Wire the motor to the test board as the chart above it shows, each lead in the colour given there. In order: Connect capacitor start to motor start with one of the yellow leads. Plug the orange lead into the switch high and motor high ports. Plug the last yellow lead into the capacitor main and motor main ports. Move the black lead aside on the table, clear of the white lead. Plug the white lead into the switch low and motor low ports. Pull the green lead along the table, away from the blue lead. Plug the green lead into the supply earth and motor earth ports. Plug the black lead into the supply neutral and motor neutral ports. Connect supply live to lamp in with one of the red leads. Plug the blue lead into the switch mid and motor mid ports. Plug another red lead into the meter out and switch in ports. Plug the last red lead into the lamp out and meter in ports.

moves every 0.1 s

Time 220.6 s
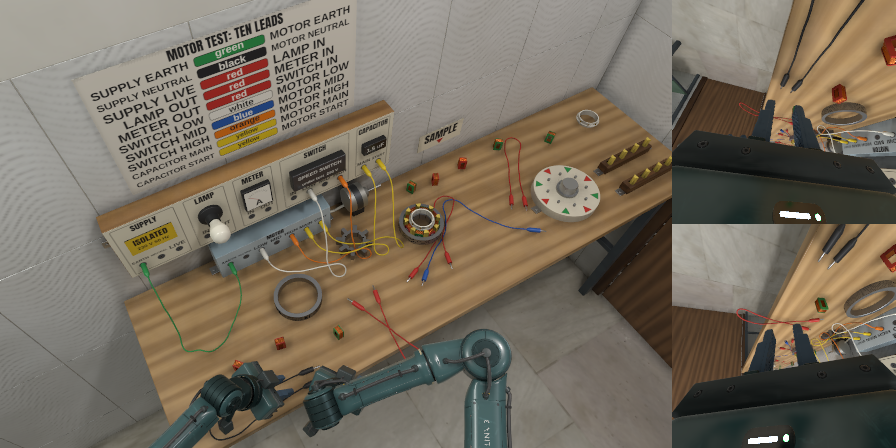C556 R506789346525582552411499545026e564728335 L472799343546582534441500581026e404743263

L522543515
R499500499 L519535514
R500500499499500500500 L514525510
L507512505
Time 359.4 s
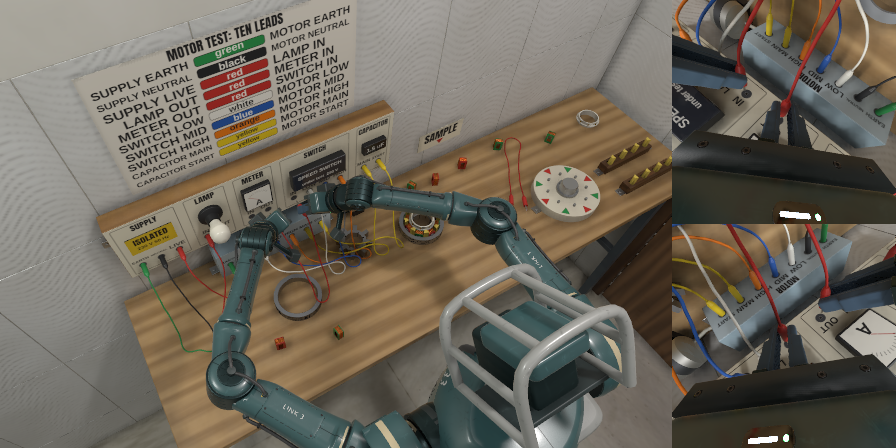C556 R476776450436570530425449458012e585742417 L460777440507570571426551457012e452735326

R498501501 L499500502
R497501502 L499500504499500500500
R497500503500500499500 L499500505
R497500504 L499500505
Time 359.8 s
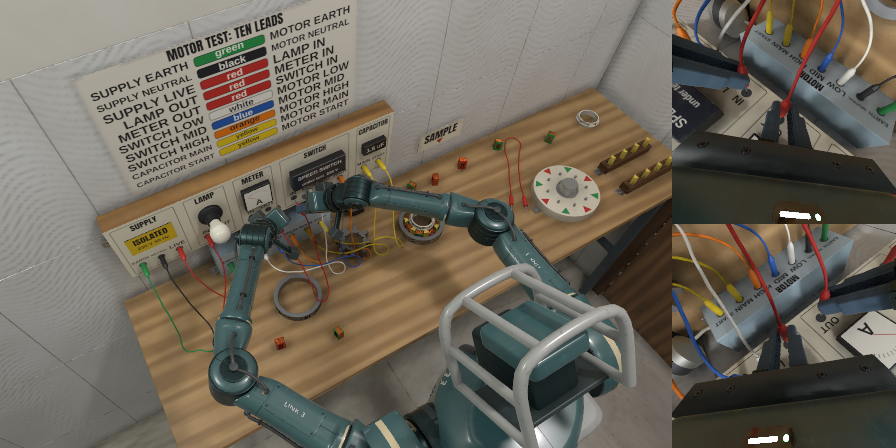C556 R475776451436571530424449459012e583742416 L459777442507571570426551456012e452735327

R497500504 L498499505
R497500505 L498499505
R497500506 L497500505
R497500505 L497500505
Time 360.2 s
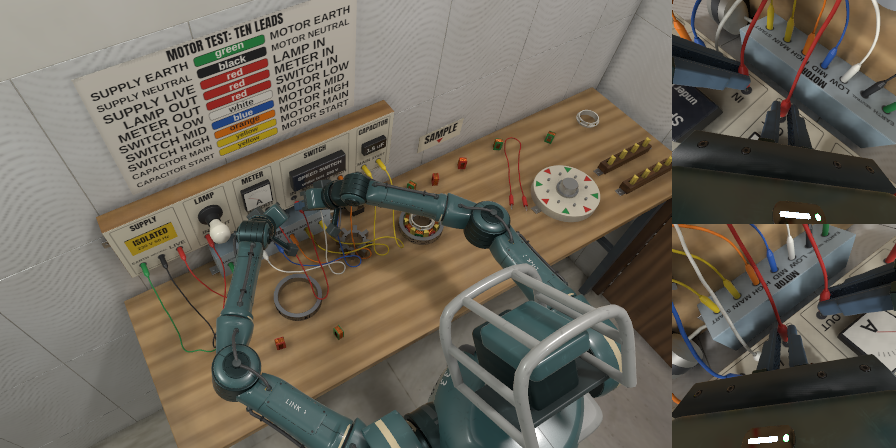C556 R474776453436571530424450459012e581742415 L459777444507571570426551456012e453736330

R497500505 L497500505
R496500505 L497501505
R496500505 L497500506
R495500506 L497501507
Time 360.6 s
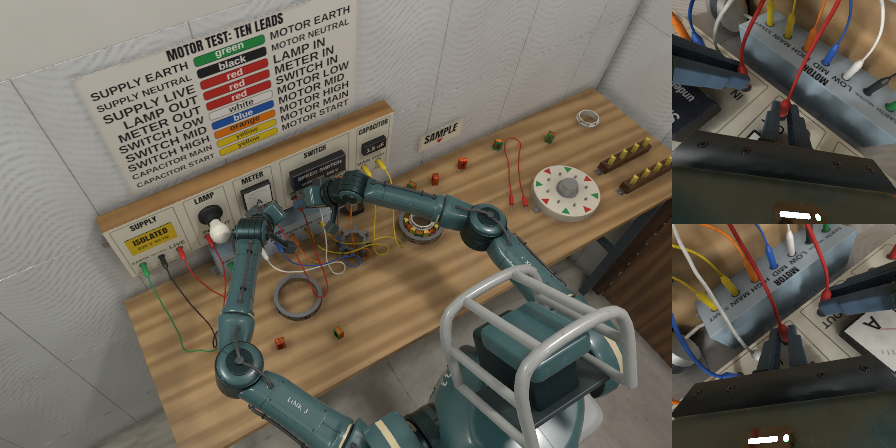C556 R473777455437571530424450459012e579743414 L457777445507571570426551456012e454737331

R495500506 L496501507
R496500506 L497500506
R495500507 L496501508
R494500509 L495501509501500500500
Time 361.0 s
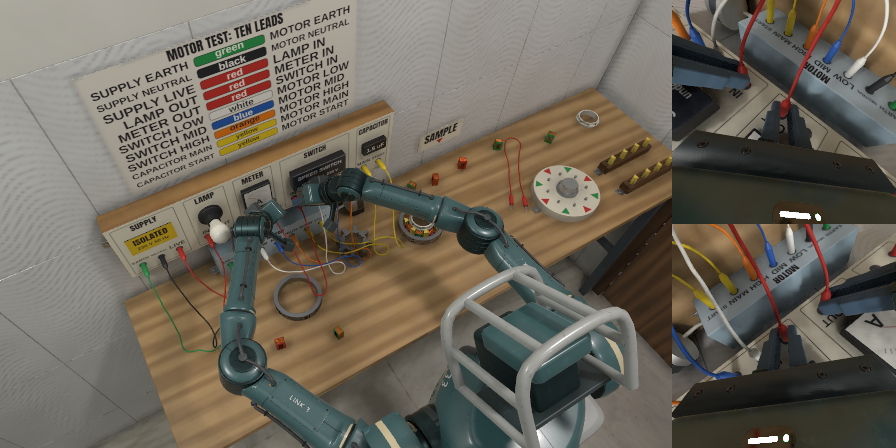C556 R473776456437572530424450459012e576743412 L457777446508572569426550456012e455737333

R493500510 L495501510
R493500510 L494501511
R499502502500500500500 L499502501500500500500
R498501502501500501500 L499501501
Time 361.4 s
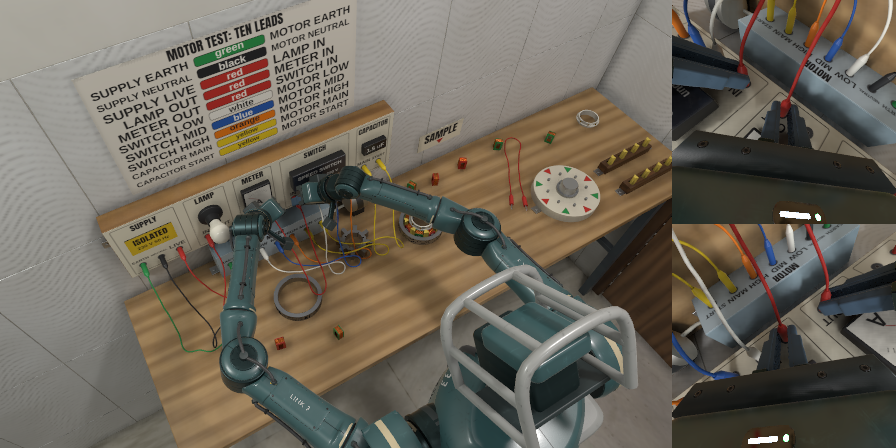C556 R472777457438572529423450459012e575743411 L456777447508572569426551456012e456738334

hold
hold
hold
hold
R498499501501500502500 L500501501501500500500
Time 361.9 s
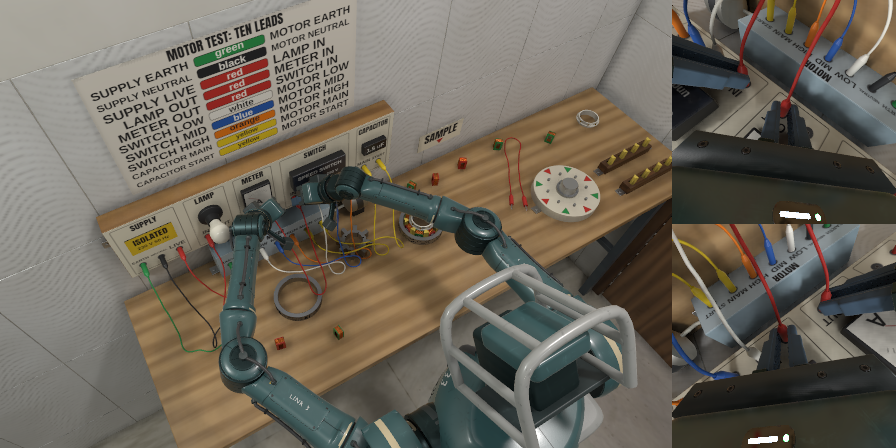C556 R472777457437572530424450459012e575743412 L456777447508572569426550456012e456738334

hold
R499499500501500501500
L500500500
hold
